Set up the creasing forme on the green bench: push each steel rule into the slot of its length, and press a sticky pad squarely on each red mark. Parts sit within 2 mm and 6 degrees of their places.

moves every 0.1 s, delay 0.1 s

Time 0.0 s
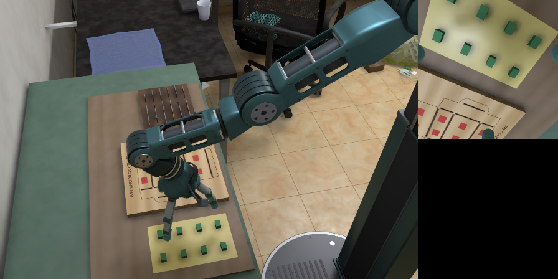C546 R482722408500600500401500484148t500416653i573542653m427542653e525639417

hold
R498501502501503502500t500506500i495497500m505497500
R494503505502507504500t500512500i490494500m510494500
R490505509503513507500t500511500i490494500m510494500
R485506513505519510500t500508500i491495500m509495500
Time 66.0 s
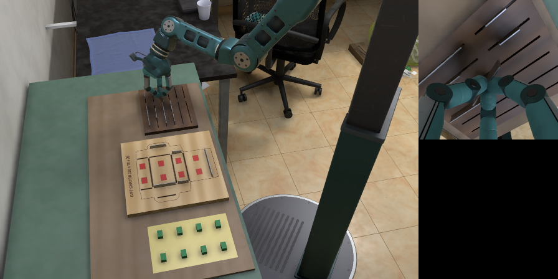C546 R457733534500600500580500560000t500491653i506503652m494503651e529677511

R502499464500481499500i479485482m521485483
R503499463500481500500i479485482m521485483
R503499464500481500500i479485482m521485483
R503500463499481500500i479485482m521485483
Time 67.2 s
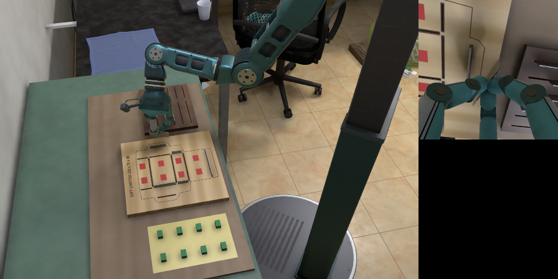C546 R460734488500600500509500600000t500491653i506503652m494503651e527678496

R502503470500481500500i480484483
R502502478500483500500i480483483
R501503486500487500500i480483483
R501508493499492499500i480483483
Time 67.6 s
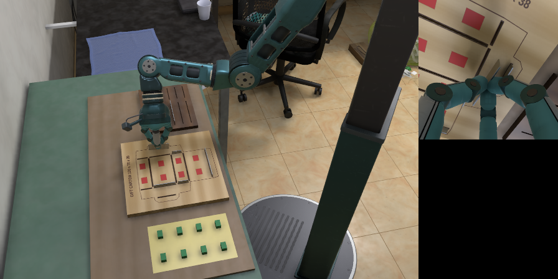C546 R461735477499600500483500599000t500491653i506503652m494503651e524677492

R500513498i480483482m523486481
R500510500i481483482m523486481
Ri481483482m523485481
Ri481483483m523485481
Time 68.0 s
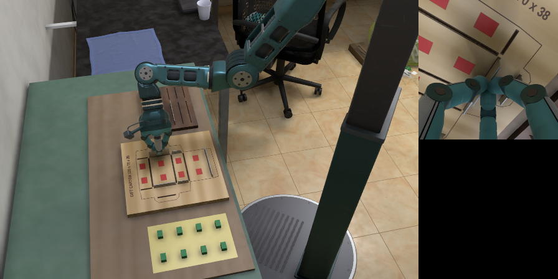C546 R461739476500600500479500598000t500491653i506503652m494503651e523676492

Ri481483483m523485481
Ri481483483m523485481
Ri481483483m523485481
R500500500500500501500i481483483m523485481
R501499500499500505500i481483484m523484481
R503499501499500509500i481483484m523484481
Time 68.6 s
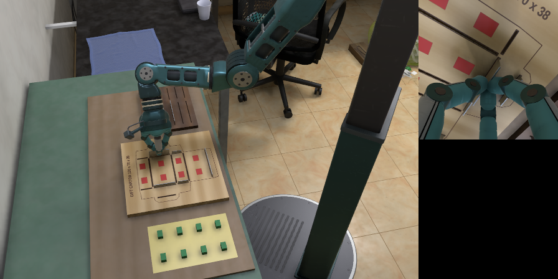C546 R461739476499600500479500598000t500491653i506503652m494503651e524677492

R503501501499500507500i482483483m523484480
R502503502i482483483m523484480
R500503501i482483483m523484480
R500503500500500498500t499523486i482483484m523484481
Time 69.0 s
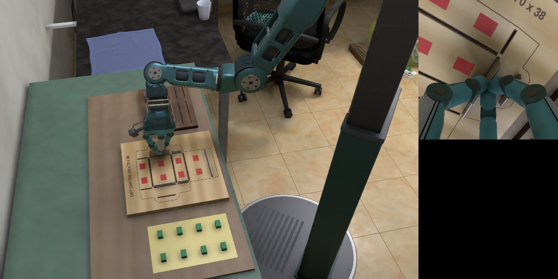C546 R461739476491600498479500598000t500491653i506503652m495503651e528679493

R499504499501500495500t499523486i482483484m522484481
R498504499502500492500t499523486i476486481m522483481
R498503500502500494500t499523486m522483481
hold
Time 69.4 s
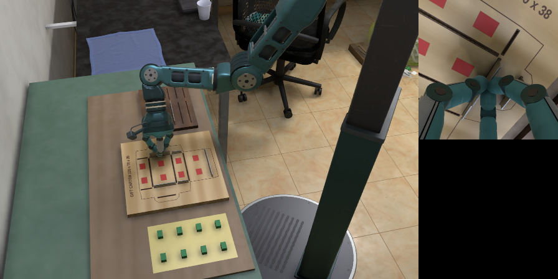C546 R461741476498600500479500598000t500491653i506503652m495503651e524677492

Rt499523486m523487482
Rt499523486
Rt499523486
R500502500t499523486
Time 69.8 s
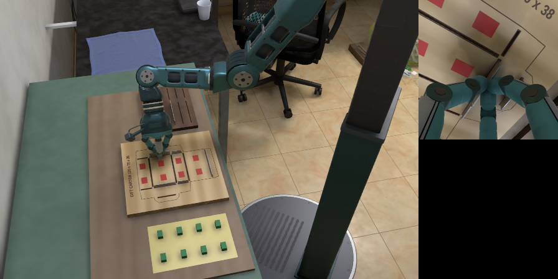C546 R461741476500600500479500598000t500491653i506503652m495503651e523676492

R500505500t499523486
R500506500t499523486
R500504500t499523486
R500504500t499523486
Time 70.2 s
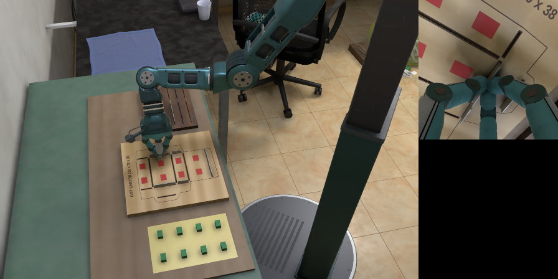C546 R461742476500600500479500598000t500491653i506503652m494503651e523676492

Rt499523486
Rt499523486i476486480
Rt499523486
Rt499518490i481489486m518490487
Rt500506497i493496496m507496496
Rt500499500i501500500m499500500
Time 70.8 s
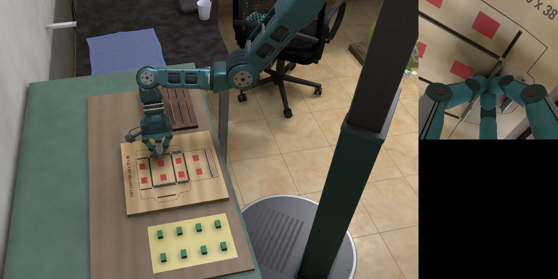C546 R461742476500600500479500598000t500491653i506503652m494503651e523676492

Rt500499500
Rt500498500i501501500m499501500
Rt500497500i502501499m498501499
Rt500494501i505503500m495503500
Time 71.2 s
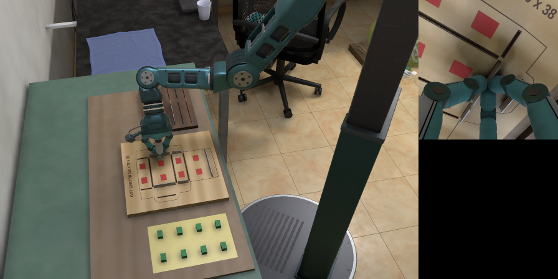C546 R461742476500600500479500598002t500489652i508504652m493504651e523676492

Rt500493501i507504500m494504501
Ri507504501m493504502
Rt500493502i506503501m497502501
R501501500t500493502i505503501
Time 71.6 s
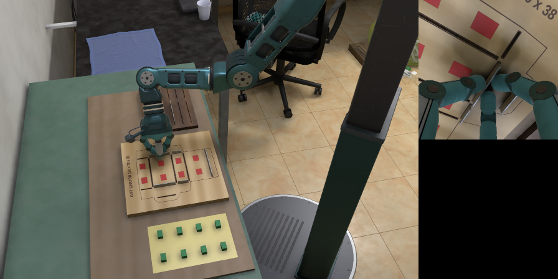C546 R461743476499600500479500598013t500486651i513508651m487507651e523676492

R501495500t500496502i503501501
R500489500t500503499i495497498m504498498
R499485502500504500500t500510496i489494495m509495495
R499485506500509500500t500512494i485492492m513492492
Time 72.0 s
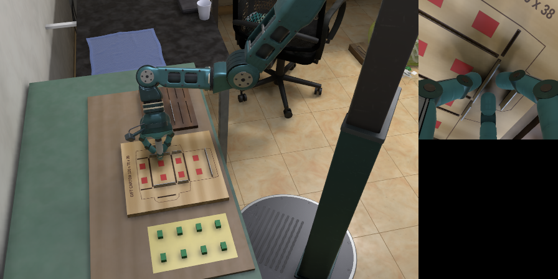C546 R461740476500600500479500598017t500483653i515509652m487508652e523676492

R499490512500514500500t500498501i503502502m497502502
R497495518500517500500t500493504m493504505
R496498526500519500500t500494503
R494498533500520500500i502501502
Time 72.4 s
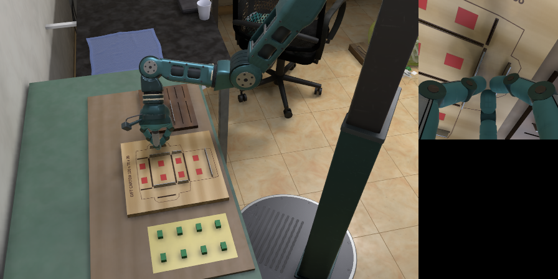C546 R460736482500600500500500600012t500485652i512507651m488507652e526678495

R494499536500519500500
R494499536500519500500
R494499535500519500500
R494499535500519500500
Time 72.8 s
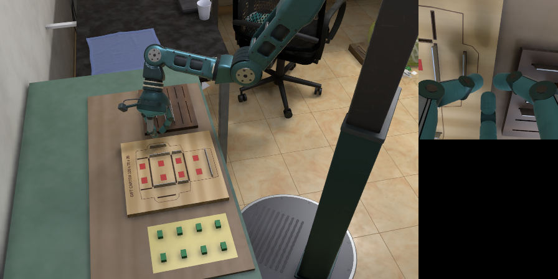C546 R458735495500600500524500597015t500484652i514508653m487508653e527678499

R494500535501519500500
R494500535501519500500
R494500536500520500500
R494500536500520500500
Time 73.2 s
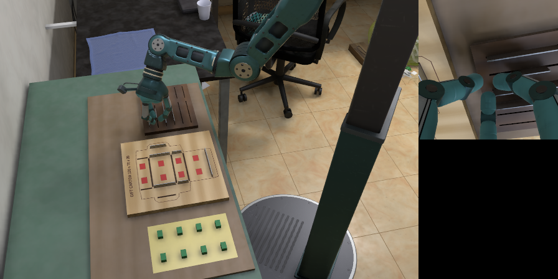C546 R456735510500600500550500587015t500484652i513508653m487508653e527677504

R494501535501519500500
R494501535501519500500
R494501535501519501500
R494502535500519501500
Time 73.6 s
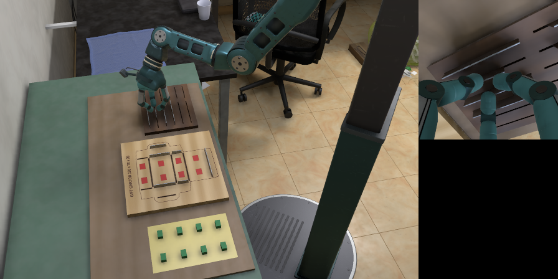C546 R453735526501600500575500566015t500484652i513508653m487508653e525675511

R494503535500519500500
R493502535501519500500
R494502533501519500500
R495503529501519501500
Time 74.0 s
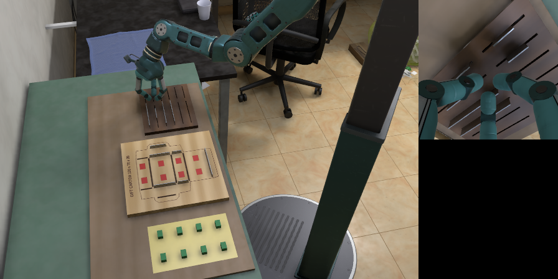C546 R451737539501600500589500547015t500484652i513508653m487508653e523673515

R497503521500517501500
R498503514500514500500
R499506507501508500500
R500510502
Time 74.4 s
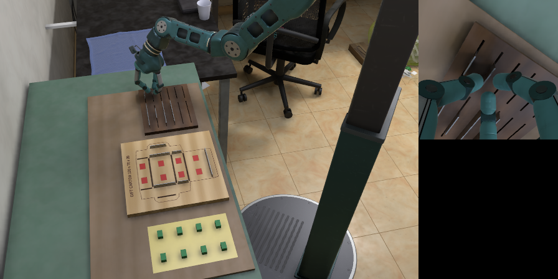C546 R449738549500600499597500523015t500484652i513508653m487508653e522671519

R500511500
R499508500
R500504500
hold
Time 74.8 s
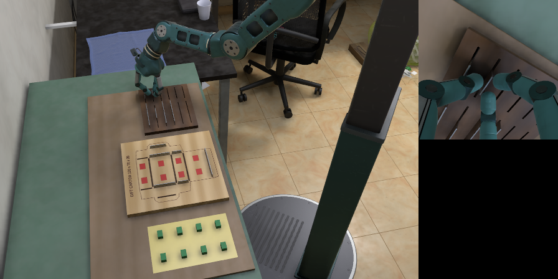C546 R449742550500600500598500521015t500484652i513508653m487508653e521670519

hold
hold
Rt500502500i497498500m503498500
Rt500505500i495497500m505497500
hold
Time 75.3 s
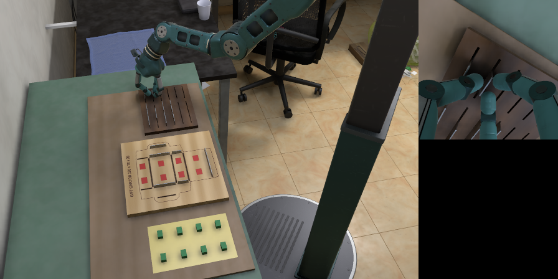C546 R449742549500600500598500521012t500485652i512507653m488507653e522670519

Rt500505500i495497499m505497499
Rt500499500i495497499m505497499
Rt500501499i497498499m501499499
Rt500509495i490494494m509494494
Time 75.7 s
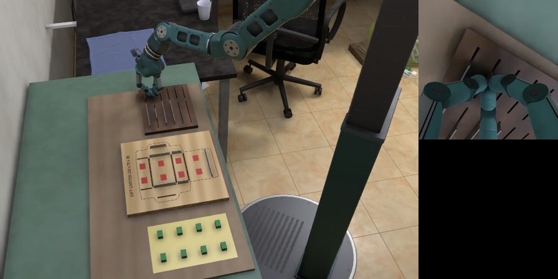C546 R449742549500600500598500521003t500488653i508504653m493504653e522670519

Rt500517491i481489486m519489486
R499499500t500522487i475486479m525486480
R500495500i476486480
R500489500t500520488
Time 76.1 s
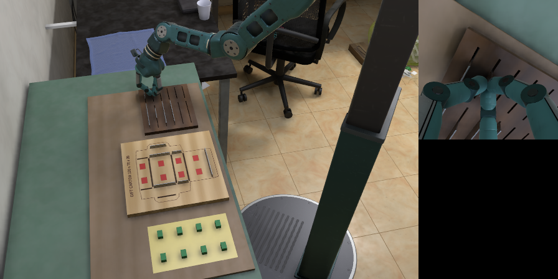C546 R449742549500600500598500521000t500490652i506503651m494503651e521670519

R500483497500496500500
R500481493499491500500
R500486487499486500500
R500494482500483500500
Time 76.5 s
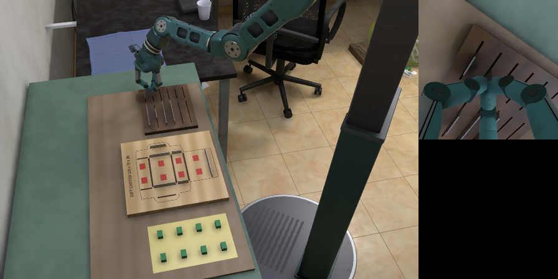C546 R449736548500600500596500527000t500490652i506503651m494503651e522671518

R499498473500481500500
R500498466500480499500
R500497463500480499500
R500498463500481500500
